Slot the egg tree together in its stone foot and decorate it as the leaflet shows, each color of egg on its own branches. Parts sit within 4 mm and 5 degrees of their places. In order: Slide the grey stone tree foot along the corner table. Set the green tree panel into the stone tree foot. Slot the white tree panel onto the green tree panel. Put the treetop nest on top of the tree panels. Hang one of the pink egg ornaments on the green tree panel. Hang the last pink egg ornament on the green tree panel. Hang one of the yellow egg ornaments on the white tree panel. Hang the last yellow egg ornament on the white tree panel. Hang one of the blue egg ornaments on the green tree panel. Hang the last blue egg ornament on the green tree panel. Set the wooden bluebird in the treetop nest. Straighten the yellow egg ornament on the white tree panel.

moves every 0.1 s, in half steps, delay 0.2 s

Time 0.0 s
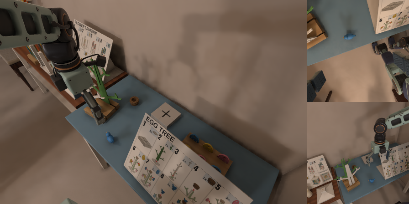C549 R446610337500600499568500427138e457509256

hold
R506506508
R517518521
R530530539
R541540554
R545548563
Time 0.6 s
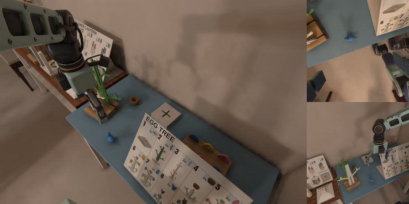C549 R449613340500600499568499427138e457510258

R548552570
R550552574502498499500
R551550575
R551548575
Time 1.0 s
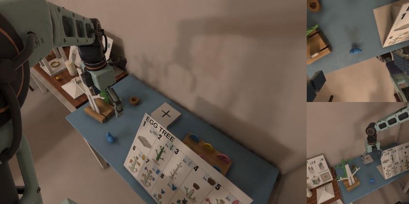C549 R460625356500600498569499427138e463518277

R554546576
R560544571
R565544567
R571542562504498498500
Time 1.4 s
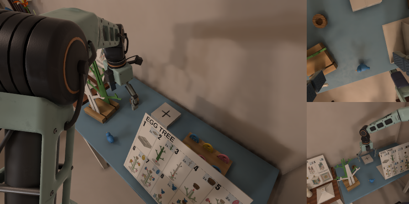C549 R470634370500600498569499427138e468526289

R577542556
R584540547
R589540538
R591542528502498499500
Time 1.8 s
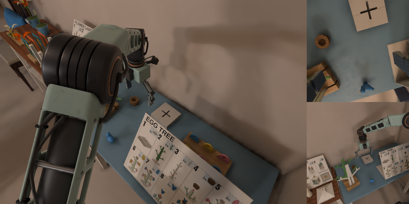C549 R486643383500600499569499428138e475539301

R591546519
R588550509
R582558501
R564562499
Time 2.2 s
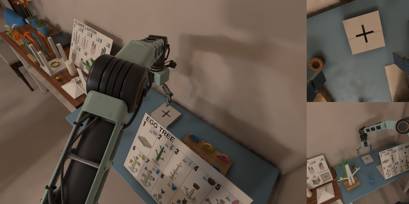C549 R508654388500600499570499429138e486556309

R541562498
R520554500
R508544498
R503526501
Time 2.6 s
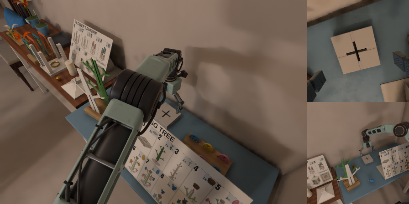C549 R518666388500600499570500429138e491563310

R500512500
hold
hold
R498500501
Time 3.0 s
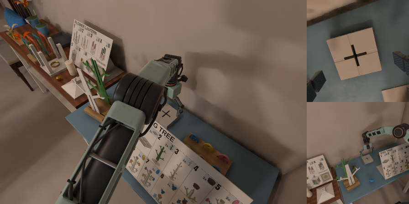C549 R518671387500600499570500429138e492567311

R499514503
R498532505
R499554507501498502500
R497564508
R498564505
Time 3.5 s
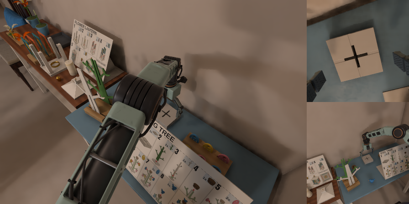C549 R518675388500600500570500429138e492571313

R499554503
R500542500
R501528502
R500516500
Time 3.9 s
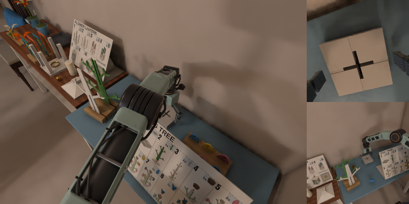C549 R518687389499600500571500429138e493578315

R500504500
hold
R500500500500500500460
R500500500500500500460
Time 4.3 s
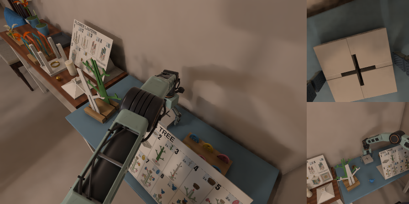C549 R518691389499600500571501429138e493581315

R500500500500500500460
R500500500500500500460
R498500501500500500460
R498500501500500500490
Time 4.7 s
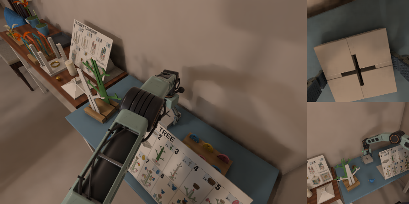C549 R518691389499600500571500429120e493581315

R500500500500500500490
R500496500500500500490
R500490500
R498484501
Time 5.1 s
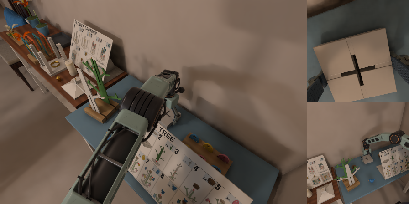C549 R518691389499600500571500429120e493581315

R498480501
R501480502
hold
R503484501
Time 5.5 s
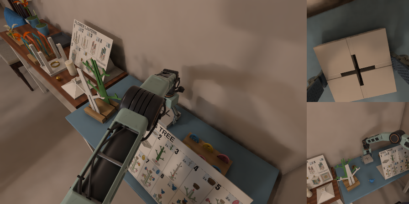C549 R518690389499600500571500429120e492580315

hold
R500486500500502500500
R494492492500510500500
R490494487500518500500
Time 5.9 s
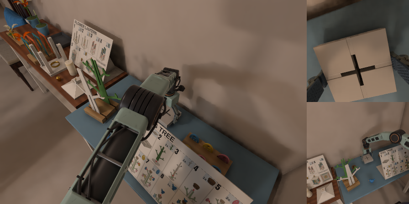C549 R518688389499600500571500429120e493579315

R485492483500526500500
R482492480500530500500
R479492479500532500500
R481492478500532500500
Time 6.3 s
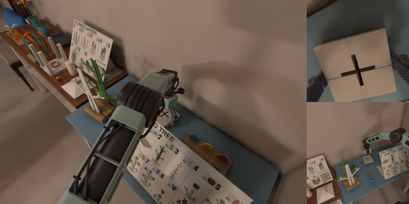C549 R516689387499600500558500419120e492576314

R484492481500528500500
R488494484500522500500
R494496492
R496502497
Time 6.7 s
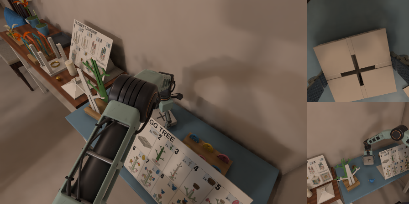C549 R512689382500600500537500407120e488568314

R497506499500500500500
R499510498500502500518
hold
R499502498500500500500
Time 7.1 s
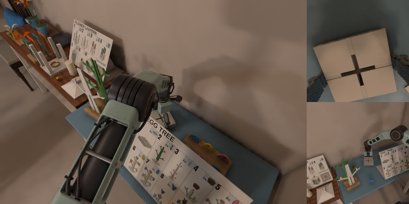C549 R511691382500600500536500407121e488570314

R499504498
hold
hold
hold
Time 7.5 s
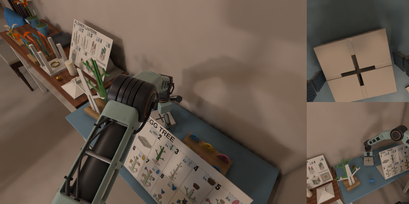C549 R511691382500600500536500407138e488570314

R500480500
R500458500
R497432499500502500500
R495418498500506500460e499448478
R481408498500512500460e489442476
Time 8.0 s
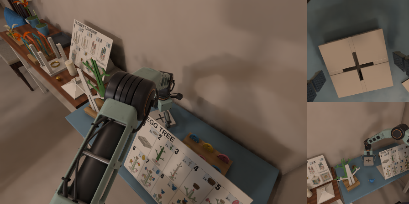C549 R511683382500600500535500406138e487564312

R467408496498516501460e474440477
R450410497498520501460
R443416496498524501460
R440422495499528503460
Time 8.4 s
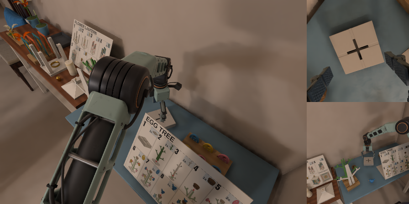C549 R506665381500600501526501403106e484554308

R440426495499530503462
R442430494498532501500
R442432494498534501500
R442434494498534501500
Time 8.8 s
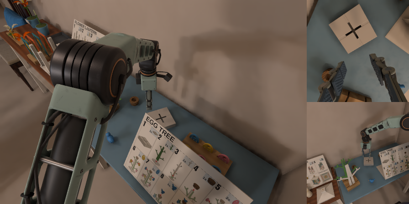C549 R493648380499600501505501400049e476542303

R446434494500532500500
R445434497500532500500
R445430495499532503500
R445426495499532503500
